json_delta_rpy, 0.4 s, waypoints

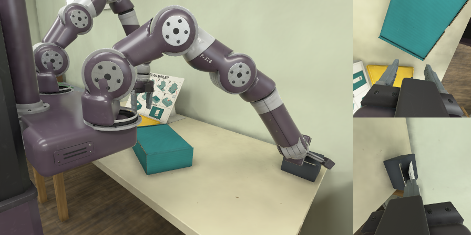R 623 -491 117, 91 1 -42, 42 1 91, 0. L 403 135 176, -3 1 -100, -100 7 3, 70. Base. Camera -195 -612 451, 71 63 -32, 68 -74 5

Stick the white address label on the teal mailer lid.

{"right": {"position": {"x": -15.9, "y": 0.3, "z": 74.1}, "rotation": {"roll": 0.1, "pitch": 0.1, "yaw": 0.2}}, "left": {"position": {"x": -0.1, "y": 0.0, "z": 0.1}}}
